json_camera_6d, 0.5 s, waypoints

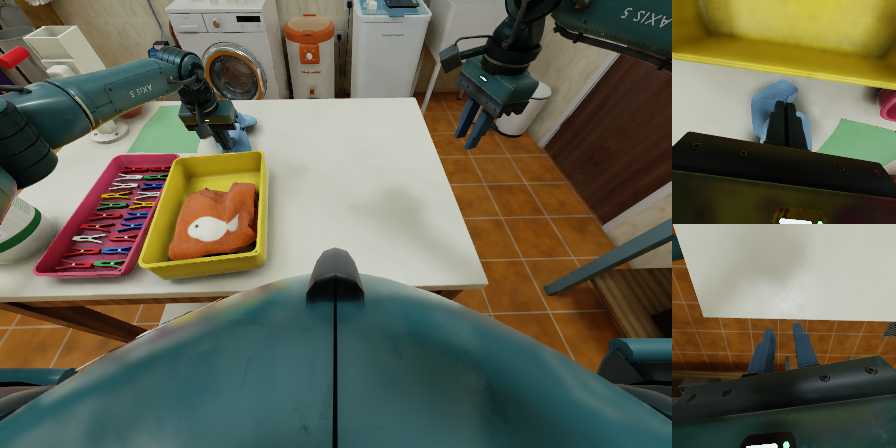R 245 -164 470, -1 57 82, -28 -79 55, 24. L -288 -209 660, 0 39 92, -100 3 -1, 2. Base. Head 0 55. Camera 1355, 0 -57 -82
{"right": {"position": [0.245, -0.164, 0.470], "rotation": [-0.961, 0.222, -0.166, -0.277, -0.788, 0.550], "gripper": 0.024}, "left": {"position": [-0.288, -0.209, 0.660], "rotation": [0.028, 0.922, -0.386, -1.000, 0.025, -0.012], "gripper": 0.002}, "base": [0.000, 0.000, 0.000], "head": [-0.002, 0.960]}

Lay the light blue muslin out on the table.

{"right": {"position": [0.245, -0.164, 0.470], "rotation": [-0.961, 0.222, -0.166, -0.278, -0.788, 0.550], "gripper": 0.024}, "left": {"position": [-0.207, -0.298, 0.531], "rotation": [0.025, 0.963, -0.268, -1.000, 0.024, -0.007], "gripper": 0.001}, "base": [0.000, 0.000, 0.000], "head": [-0.003, 0.959]}
